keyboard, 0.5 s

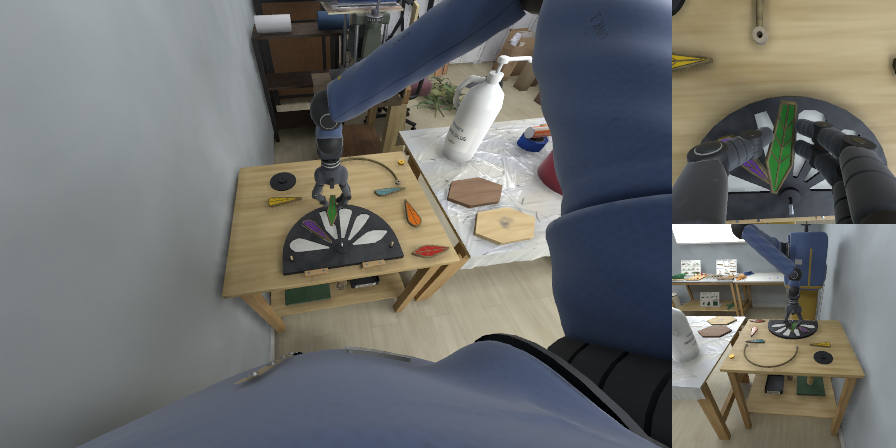R -15 636 566, 2 100 1, 100 -2 6, 26, tips 0 -25 176, 15 23 178, -15 24 178. Base. Head -4 54. Camera 723, 0 81 59, 100 0 0

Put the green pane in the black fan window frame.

> a22 f29 s30 q23 x15
